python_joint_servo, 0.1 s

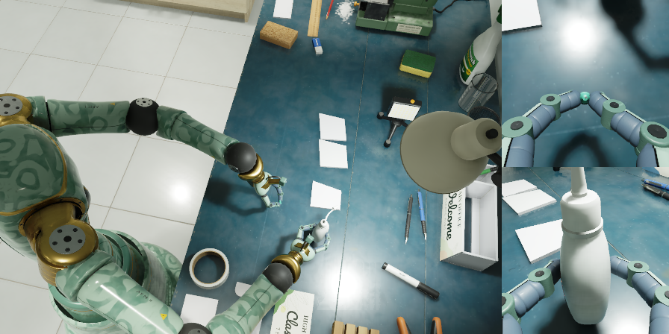R joints 78 72 -101 89 -88 -14 -97, 531 -324 60, 92 28 -27, 29 -96 -1, 23, tips 0 -17 96, 0 17 96. L joints 81 -12 -79 55 -117 58 -80, 493 -209 59, 31 -46 -83, -83 -56 0, 3, tips 0 7 96, 0 -7 96. Torso joints 272. Camera 200 -547 991, 27 42 -87, 84 -54 0
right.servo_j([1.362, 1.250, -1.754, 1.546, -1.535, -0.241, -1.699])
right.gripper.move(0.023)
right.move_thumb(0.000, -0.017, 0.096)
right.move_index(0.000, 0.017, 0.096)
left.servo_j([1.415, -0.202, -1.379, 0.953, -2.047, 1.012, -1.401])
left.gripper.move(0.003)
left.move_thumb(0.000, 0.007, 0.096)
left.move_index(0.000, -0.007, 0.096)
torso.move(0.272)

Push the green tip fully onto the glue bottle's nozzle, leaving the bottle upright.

right.servo_j([1.388, 1.251, -1.807, 1.731, -0.960, -0.330, -2.293])
right.gripper.move(0.008)
right.move_thumb(0.000, -0.004, 0.091)
right.move_index(0.000, -0.003, 0.088)
left.servo_j([1.466, -0.194, -1.355, 0.988, -2.021, 1.064, -1.383])
left.gripper.move(0.000)
left.move_thumb(0.000, -0.005, 0.089)
left.move_index(0.000, 0.011, 0.086)
